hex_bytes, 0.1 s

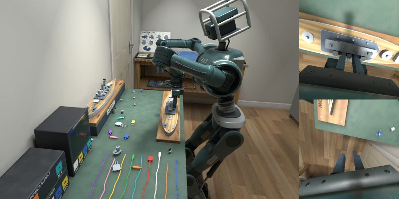R 97 507 1631, 1 100 0, -95 1 -31, 25. L 170 589 1206, 0 100 0, 12 0 99, 20. Base. Camera 655, 1 42 91, 100 -3 0

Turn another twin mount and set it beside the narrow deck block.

80D84E81F8008007D5C698007FF7B9800800800BD4800800800
